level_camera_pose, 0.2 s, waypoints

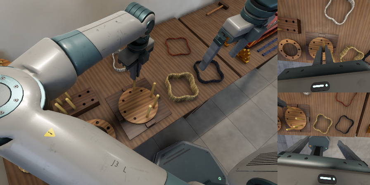R 299 400 341, 0 100 0, 89 0 45, 128. L 11 526 350, -1 100 0, 69 1 73, 11. Base. Camera 701, 5 89 45, 100 -5 0
R575600335500600500589500545128 L503632337499600500569501573011 B500500500

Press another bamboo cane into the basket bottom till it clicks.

L512633339500600500569500572000
